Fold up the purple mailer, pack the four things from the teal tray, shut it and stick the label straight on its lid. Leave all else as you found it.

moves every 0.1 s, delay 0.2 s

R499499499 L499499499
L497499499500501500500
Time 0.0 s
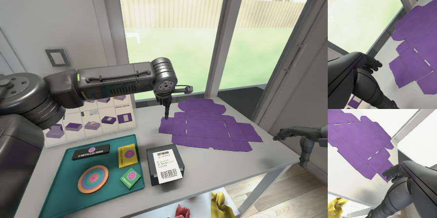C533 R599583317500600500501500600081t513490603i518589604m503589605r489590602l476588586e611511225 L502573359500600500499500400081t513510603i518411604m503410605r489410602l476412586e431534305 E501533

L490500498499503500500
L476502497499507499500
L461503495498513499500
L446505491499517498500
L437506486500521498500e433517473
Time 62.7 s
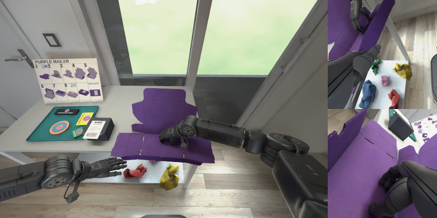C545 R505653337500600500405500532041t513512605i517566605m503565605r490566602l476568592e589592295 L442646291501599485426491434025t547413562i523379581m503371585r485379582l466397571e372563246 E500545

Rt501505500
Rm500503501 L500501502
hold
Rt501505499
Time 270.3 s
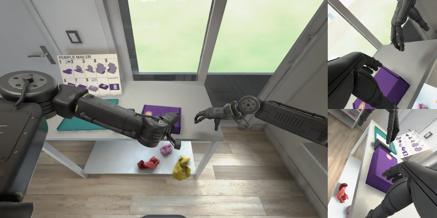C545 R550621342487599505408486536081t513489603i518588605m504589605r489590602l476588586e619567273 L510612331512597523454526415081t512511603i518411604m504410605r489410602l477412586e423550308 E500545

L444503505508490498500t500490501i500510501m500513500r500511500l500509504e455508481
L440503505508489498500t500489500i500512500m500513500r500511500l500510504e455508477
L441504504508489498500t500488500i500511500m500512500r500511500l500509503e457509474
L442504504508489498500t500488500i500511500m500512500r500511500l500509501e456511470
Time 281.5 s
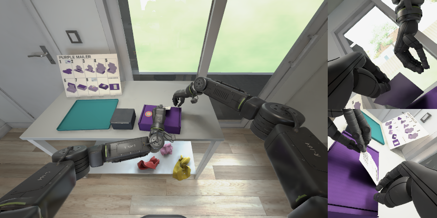C545 R519625382492600504413491548003t513531605i517547606m504547606r489548602l477549591e579572306 L499622368510544589495590456000t512467604i517458606m503458605r489462602l477460592e425605290 E500545

L498516488506500500500e505517484
L498513491e505513487
L499507495e503508493
hold
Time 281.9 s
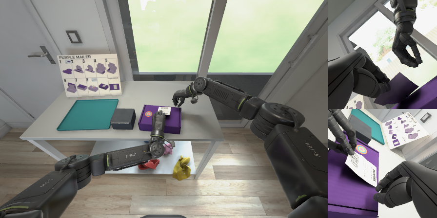C545 R519626382492600504413491548003t513531605i517547605m504547606r489548602l477549591e579572306 L499628364510538592496592462000t512467604i517458606m503458605r489462602l477460592e427611285 E500545

hold
hold
hold
hold
hold
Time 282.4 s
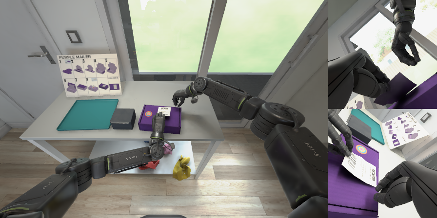C545 R519625382492600504413491548003t513531605i517547605m504547606r489548602l477549591e579572306 L499629363510538592496593463000t512467604i517458606m503458605r489462602l477460592e427613283 E500545

Lt499491497
hold
L500499498
hold
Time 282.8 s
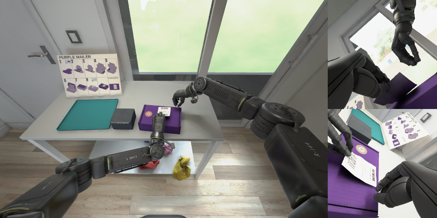C545 R519625382492600504413491548003t513531605i517547605m504547606r489548602l477549591e579572306 L499629363510538592496593463000t512467604i517458606m503458605r489462602l477460592e427613283 E500545

hold
hold
R485503502
R471508504
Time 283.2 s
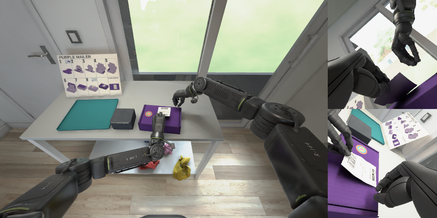C545 R519625382492600504413491548003t513531605i517547605m504547606r489548602l477549591e579572306 L499629363510538592496593463000t512467604i517458606m503458605r489462602l477460592e427613283 E500545

R460512506
R459513506
R468514504
R479515501
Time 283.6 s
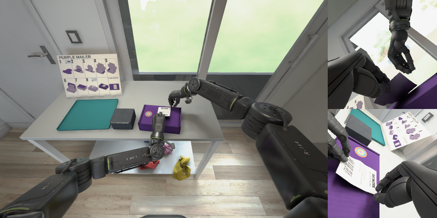C545 R511628383492600504413491548003t513531605i517547605m504547606r489548602l477549591e571574308 L499629363510538592496593463000t512467604i517458606m503458605r489462602l477460592e427613283 E500545

R488516499
R492515498
R496511498
hold
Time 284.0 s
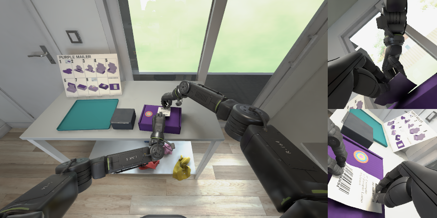C545 R503633385492600504413491548003t513531605i517547605m504547606r489548602l477549591e561577309 L499629363510538592496593463000t512467604i517458606m503458605r489462602l477460592e427613283 E500545

hold
hold
hold
hold
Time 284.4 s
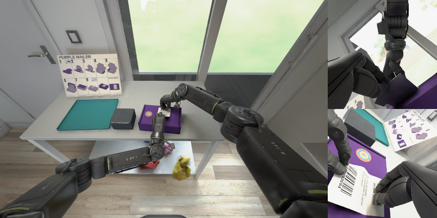C545 R501636385492600504413491548003t513531605i517547605m504547606r489548602l477549591e558579309 L499629363510538592496593463000t512467604i517458605m503458605r489462602l477460592e427613283 E500545

R499500498t499500500
R493501500
R488502501
R494502500
R505502498
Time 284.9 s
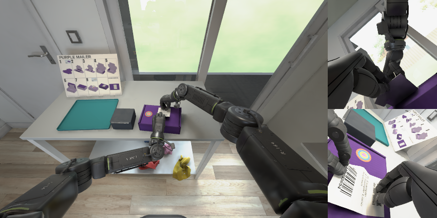C545 R501636385492600504413491548003t513531605i517547605m504547606r489548602l477549591e557579309 L499629363510538592496593463000t512467604i517458605m503458606r489462602l477460592e427613283 E500545

R514502496 L500499500
R517502495
R508501492
R496501490
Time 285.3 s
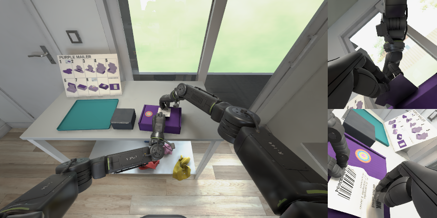C545 R501637385493600504413491548000t513534604i517547605m504547606r489548602l477549591e557579309 L499629363510538592496593463000t512467604i517458605m503458606r489462602l477460592e428613283 E500545

R492501491t500496501m500500499
R494501494
hold
Rt503497501
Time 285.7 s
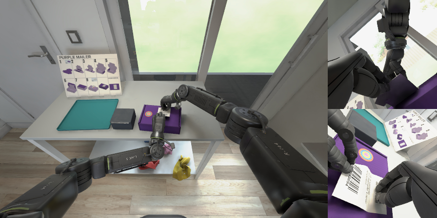C545 R502637383493600504413491548001t511533604i517547605m504547605r489548602l477549591e561579309 L499629363510538592496593463000t511467604i517458605m503458606r489462602l477460592e427613283 E500545

Rt503497501
R499502498m500500501
R499503498t504497502
R499504498t504497501 Lt501492497
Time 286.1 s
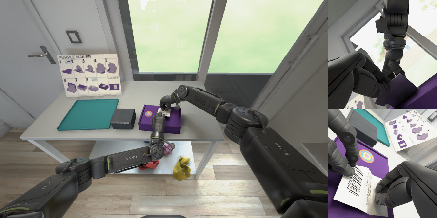C545 R501636383493600504413491548002t511532604i517547605m504547605r489548602l477549591e562579309 L499629363510538592496593463000t511467604i517458605m503458606r489462602l477460592e427613283 E500545

R500505497
Rt504496501
hold
hold
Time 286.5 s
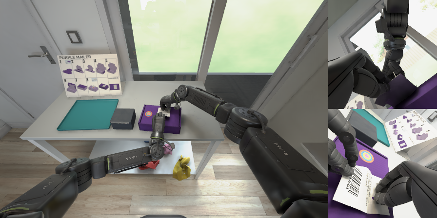C545 R501637383493600504413491548002t512532604i517547605m504547606r489548602l477549591e561579309 L499629363510538592496593463000t512467604i517458605m503458605r489462602l477460592e427613284 E500545

Lt501494498i500503499m501503498
R499505498t504495502 Lt500498500i500501500m500501500
R499506498 Lt500501500i500499500m500499500r500499500l500499500
Rt505494502 Lt500501500m500498500r500498500l500498500
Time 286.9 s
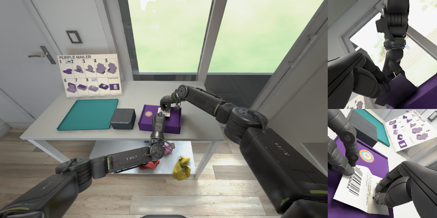C545 R501637383493600504413491548002t512533604i517547605m504547606r489548602l477549591e561579309 L499629363510538592496593463000t512467604i517458605m503458605r489462602l477460592e427613284 E500545

Rt505494501 Lt500502500i500497501m500498500r500497500l500497500
Lt500502500i500494502m500497500r500497500l500497500
Lt500506500i500490501m500493500r500494500l500493500
Rt505494502 Lt501512499i500488500m500490499r500484501l499486501
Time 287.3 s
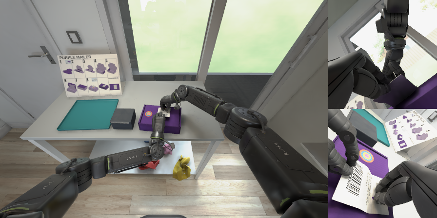C545 R501637383493600505413491548002t512533604i517547605m504547606r489548602l477549591e561579309 L499629364510538592496593463000t512469605i517459605m503456605r489460602l477458591e427613284 E500545

Lt501513499i500490499m500490500r500486501l500488500
Rt505493502 Lt501511499i500492499l500493500
R499506497 Lt501507500i500497499l500496500
Lt501503500
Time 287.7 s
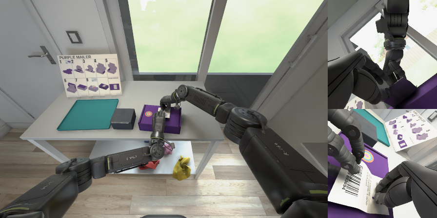C545 R501637383493600504413491548002t512532604i517547605m504547606r489548602l477549591e561579309 L499629364510538592496593463019t512479604i517448606m503447605r489447602l477446592e427613284 E500545

Ll500498500
Lt501499501
L500500499t501497501
L499501495t502496501
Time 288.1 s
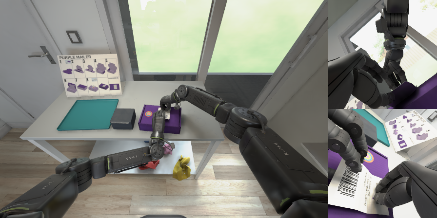C545 R501637383493600504413491548002t512532604i517547605m504547606r489548602l477549591e561579309 L499629363510538592496593463029t512485604i517445605m503444605r489444603l477442592e427613284 E500545

L499502490498500500500t502496500
L499503486497500500500t501497500
Rt504493502 L499503483497500500500t500497500e494506489
Rt502493502 L497501478496500500500t499497500e491509483
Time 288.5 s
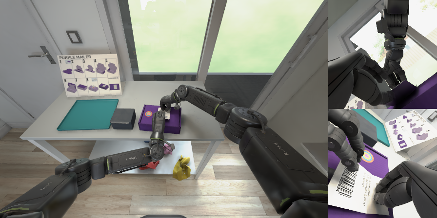C545 R501637383493600504413491548003t514531604i517547605m504547606r489548602l477549591e561579309 L499629362510538592496592462026t514483605i517445605m503444605r489444603l477442592e427613283 E500545

Rt501493502 L493499474495500501500t499497500e486508480
L483496474494501501500t499497500e475502482
Rt500493502 L471492479493501501500e464493485
L456488491493502501500e453482488
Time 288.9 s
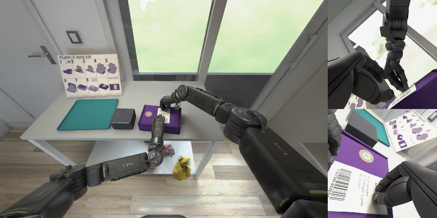C545 R501637383492600504413491548003t515532605i517547605m504547606r489548602l477549591e561579309 L498630355510543590495590457022t513479605i517445605m503444605r489444603l477442592e423616278 E500545

Rt499493502 L445485502493503501500e446472489
L438484509494504501500e444464489
Rt499493501 L436483511494504501500e446460487
Rt499493501 L436483512494504501500e450457484
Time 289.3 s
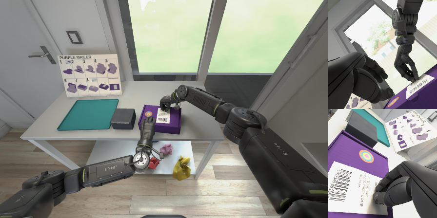C545 R501637383492600504413491548003t515532605i517547605m504547606r489548602l477549591e561579309 L484627350511551585493586450020t513477605i517445605m503444605r489444603l477442592e408611273 E500545

Rt498493501 L436482512494504501500e455456481
L436482511494504501500e460455479
Rt498494501 L440483510495504501500e467459479
Rt498494501 L458489507496502501500
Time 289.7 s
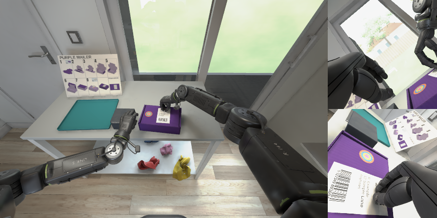C545 R501637383493600504413491548004t514531605i517547605m504547606r489548602l477549591e561579309 L462621354515557581489582444020t513477605i517445605m503444605r489444603l477442592e390596268 E500545

Rt498494501 L480494504
hold
L501500501500500500500
Rt497495502 L501500500
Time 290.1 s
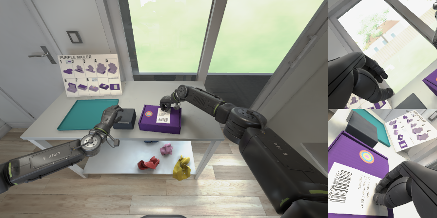C545 R501637383493600504413492548004t513530604i517547605m504547606r489548602l477549591e561579309 L446617357517562577486579440020t513477605i517445605m503444605r489444603l477442592e381585262 E500545

hold
R499506500
R490505507t497495501
R482504514
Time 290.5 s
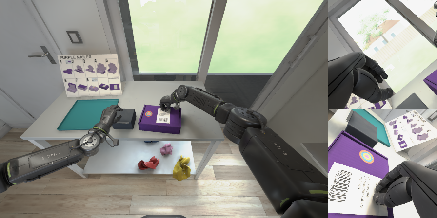C545 R501637383493600504413491548003t513531605i517547605m504547606r489548602l477549591e561579309 L445617357517561577486579440020t513477605i517445605m503444605r489444603l477442592e381585262 E500545

R488504514
R502504509501501500500t496505499
R520503502t496509498
R530503495t495511498
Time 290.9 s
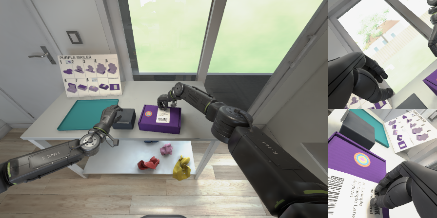C545 R497636387493600503413492548014t514521607i517547605m504547606r489548602l477549591e549578310 L445617357517561577486579440020t513477605i517445605m503444605r489444603l477442592e381585262 E500545

R523501485t495507498
R506501477t497503499
R484500480t499500499
R470500489t501499500
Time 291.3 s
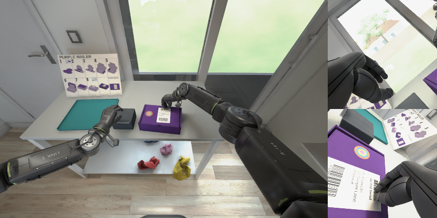C545 R504636385493600505413492549001t510534604i517547605m504547606r489548602l477549591e560579308 L446617356517562577486579440020t513477605i517445605m503444605r489444603l477442592e381585261 E500545

R467500491t502498500
R475500487t503498501
R495501482t503498501
R515501481
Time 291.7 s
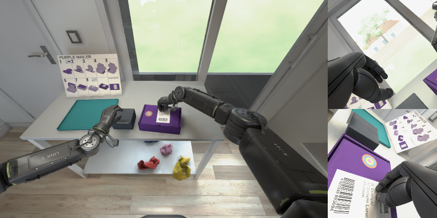C545 R496637381493600505413491549001t510534604i517547605m504547606r489548602l477549591e561580308 L446617356517562577487579440020t513477605i517445605m503444605r489444603l477442592e381585261 E500545

R530501484t502498501
R534501487t501497501
R522501483t501496501
R505502478t500496501
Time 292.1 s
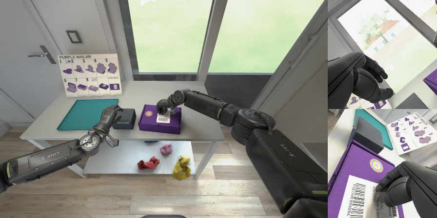C545 R498637375493600505413491549001t513534604i517547605m504547606r489548602l477549591e569580307 L446617356517562577486579440020t513477605i517445605m503444605r489444603l477442592e381585261 E500545

R485502482t500495501
R473502491t500496501
R469502491t501496501
R475502487
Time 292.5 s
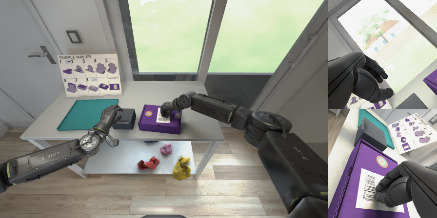C545 R501637369493600505413491549002t512532604i517547605m504547606r489548602l477549591e576580305 L445617356517562577486579440020t513477605i517445605m503444605r489444603l477442592e381585261 E500545

R494502483t503500500
R513502483t504501500
R529501486
R535501490t502499501
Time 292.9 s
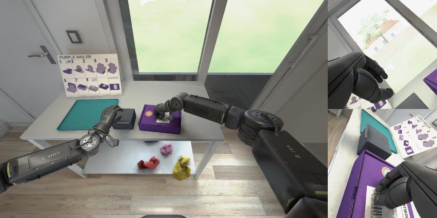C545 R493637366493600505413492549005t511530605i517547605m504547606r489548602l477549591e573580306 L446617356517562577487579440020t513477605i517445605m503444605r489444603l477442592e381585261 E500545

R527500494
R515500497
Rt499498501
hold
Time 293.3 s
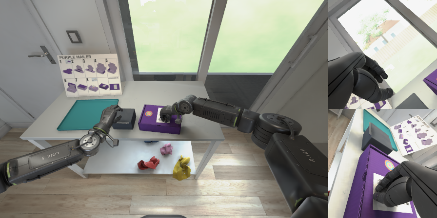C545 R502637362493600505413491549002t515532605i517547605m504547606r489548602l477549591e582580303 L445617356517562577486579440020t513477605i517445605m503444605r489444603l477442592e381585261 E500545

Rt498498500
R502498499t498496500i500502500m500502500r500502500l500502500
R503487499t498489500i500508500m500507500r500507500l500507500
R507473499500500501500t498482499i500513500m500513500r500511500l500509501
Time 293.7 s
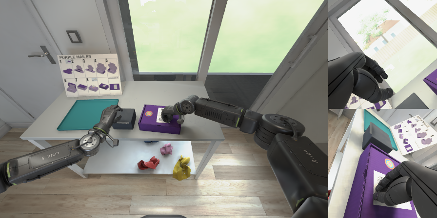C545 R504637362493600505413491549002t515532605i517547605m504547606r489548602l477549591e583580302 L446617356517562577487579440020t513477605i517445605m503444605r489444603l477442592e381585261 E500545

R520465494500503501500t499483499i500517500r500515500l500513501
R535465490501506502500t500484500i500518500m500513500r500517500l499518500e536480486
R548469485501509503500t500485500i500518500m500514500r500519500l499519498
R555472483502511503500t501484500i500517500m500518500r500515500l500518496
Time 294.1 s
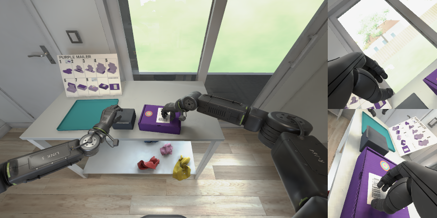C545 R506630361492600505414491549029t512517604i517559605m504558606r489558603l477559592e587577301 L446617356517562577487579440020t513477605i517445605m503444605r489444603l477442592e381585261 E500545

R557473482502512503500t501484499i500514500m500519500r500518499l500515495
R557474482502512503500t500486498i500513498m500518499r500515499l500510495
R557474482501512503500l500506497
R554476483501511503500
